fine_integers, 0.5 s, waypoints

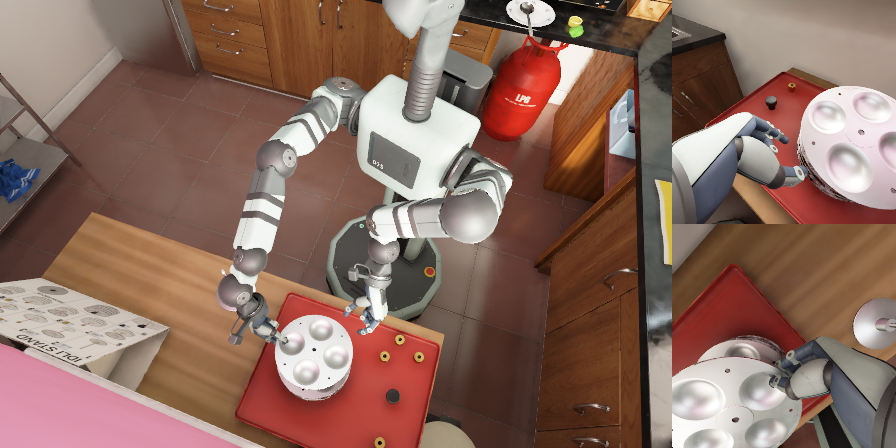R 612 42 107, -18 83 -52, 19 -49 -85, 0, tips 12 34 104, 20 41 105, 5 43 105, -9 36 47. L 474 150 117, 61 -35 -71, -20 -93 30, 25, tips 13 -14 104, 12 -66 106, 5 -37 62, -8 -34 56. Base. Camera 707 274 1049, -39 -30 -87, -62 78 0
61150,4212,10695,-20973,-3133,830,0,1215,3393,10394,2042,4129,10487,482,4349,10458,-870,3598,4686,47370,14981,11745,26135,-1183,9648,2453,1270,-1401,10444,1234,-6569,10578,518,-3659,6241,-844,-3382,5552,0,0,0

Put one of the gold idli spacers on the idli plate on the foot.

55925,-12128,17212,-20568,-156,317,28,1652,6304,8787,1578,2851,9804,389,2914,9585,-868,3594,4703,51867,21112,11373,23363,-8187,9101,2404,1280,-1401,10445,1220,-6534,10577,483,-3666,6276,-843,-3384,5611,-12,22,1
